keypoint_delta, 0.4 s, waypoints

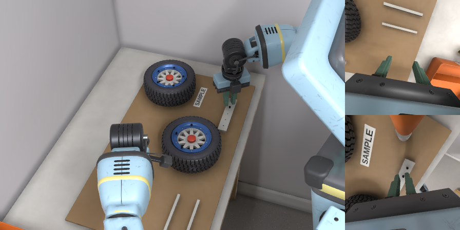R 155 1029 1002, -1 100 0, 96 1 29, 14. L -129 930 593, 0 100 -1, -33 -1 -94, 57. Base. Camera 1078, -3 74 68, 100 4 0

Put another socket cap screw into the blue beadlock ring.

R500514500499500500499500500 L500500500 B500500500
